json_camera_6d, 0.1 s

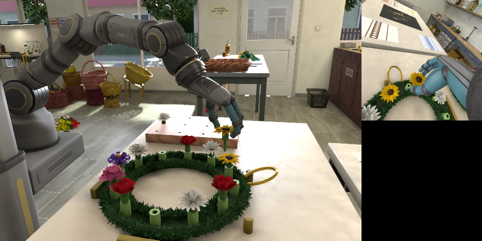R 93 13 563, 27 84 46, 59 24 -78, 41, tips 12 12 104, 18 66 105, 3 66 105. Base. Camera 317, -3 -95 -31
{"arm": {"position": [0.093, 0.013, 0.563], "rotation": [0.763, -0.483, 0.431, 0.586, 0.235, -0.775], "gripper": 0.041, "thumb": [0.012, 0.012, 0.104], "index": [0.018, 0.066, 0.105], "middle": [0.003, 0.066, 0.105]}, "base": [0.000, 0.000, 0.000]}

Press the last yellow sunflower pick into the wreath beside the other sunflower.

{"arm": {"position": [0.093, 0.032, 0.534], "rotation": [0.747, -0.492, 0.447, 0.606, 0.226, -0.763], "gripper": 0.026, "thumb": [0.013, 0.024, 0.103], "index": [0.017, 0.060, 0.104], "middle": [0.003, 0.061, 0.104]}, "base": [0.000, 0.000, 0.000]}
